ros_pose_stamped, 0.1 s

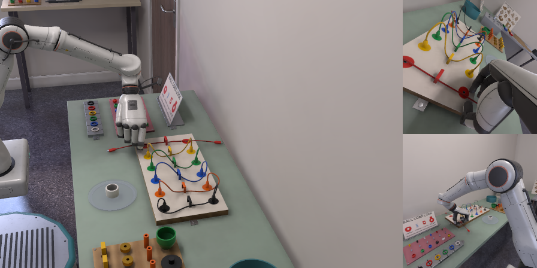R 603 -95 22, 0 0 -100, -11 -99 0, 12, tips 24 43 154, 25 90 156, 9 61 105, -14 58 91, -31 56 80. Base. Camera 387 -1562 1002, 25 81 -53, 96 -27 4
pose: {position: {x: 0.6028, y: -0.0954, z: 0.0218}, orientation: {x: -0.999, y: 0.054, z: 0.000, w: 0.001}}
gripper: {position: 0.0115}
thumb: {thumb_x: 0.0244, thumb_y: 0.0431, thumb_z: 0.1544}
index: {index_x: 0.0247, index_y: 0.0904, index_z: 0.1563}
middle: {middle_x: 0.0086, middle_y: 0.0614, middle_z: 0.1047}
ring: {ring_x: -0.0144, ring_y: 0.0576, ring_z: 0.0910}
little: {little_x: -0.0307, little_y: 0.0565, little_z: 0.0804}
base: {forward: 0.0000, left: 0.0000, turn_left: 0.000}

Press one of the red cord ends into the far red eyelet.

pose: {position: {x: 0.6028, y: -0.0957, z: 0.0233}, orientation: {x: -0.999, y: 0.054, z: 0.000, w: 0.001}}
gripper: {position: 0.0112}
thumb: {thumb_x: 0.0245, thumb_y: 0.0435, thumb_z: 0.1544}
index: {index_x: 0.0245, index_y: 0.0903, index_z: 0.1563}
middle: {middle_x: 0.0085, middle_y: 0.0616, middle_z: 0.1046}
ring: {ring_x: -0.0144, ring_y: 0.0577, ring_z: 0.0934}
little: {little_x: -0.0308, little_y: 0.0566, little_z: 0.0824}
base: {forward: -0.0001, left: 0.0001, turn_left: 0.000}
